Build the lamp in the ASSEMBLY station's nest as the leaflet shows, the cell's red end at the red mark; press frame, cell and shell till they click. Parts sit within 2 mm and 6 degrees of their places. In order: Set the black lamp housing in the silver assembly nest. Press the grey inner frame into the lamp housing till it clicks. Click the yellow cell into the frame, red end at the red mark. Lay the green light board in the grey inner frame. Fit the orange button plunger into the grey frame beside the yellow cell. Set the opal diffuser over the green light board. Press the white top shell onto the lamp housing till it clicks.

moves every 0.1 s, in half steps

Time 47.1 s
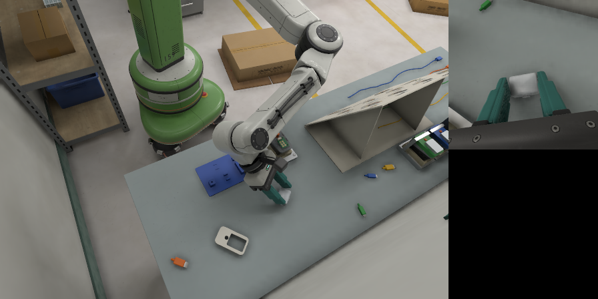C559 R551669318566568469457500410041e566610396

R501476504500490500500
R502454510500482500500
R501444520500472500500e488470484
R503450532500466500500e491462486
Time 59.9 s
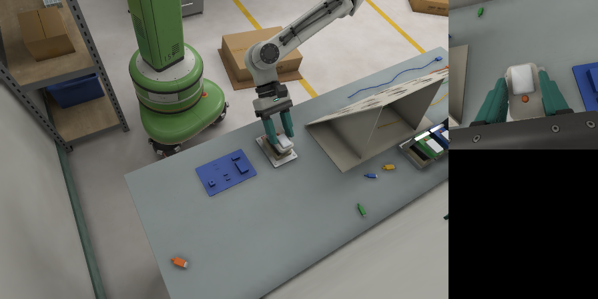C559 R551659355536566434412500452045e590575430

hold
hold
R500504500502500501510
hold
hold
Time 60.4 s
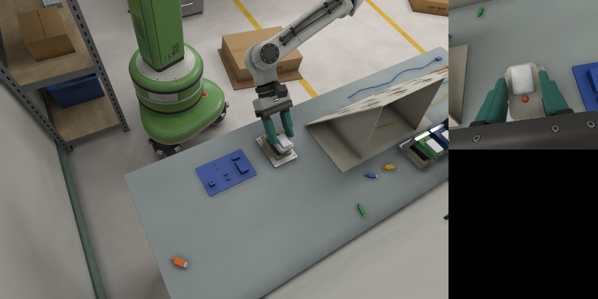C559 R551659355536566434412500452045e590575430

R500504500500500500500
hold
hold
R499492502500500500525
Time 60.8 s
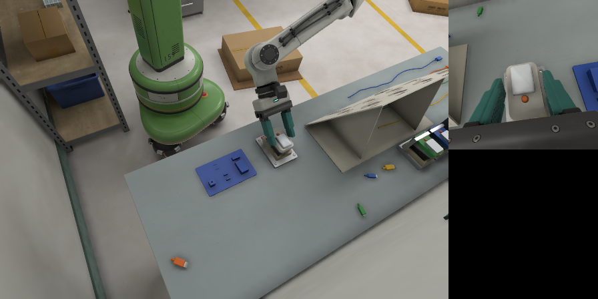C559 R551659355536566434412500452055e590576430

R500478502
R500458502
R497442503
R495438505
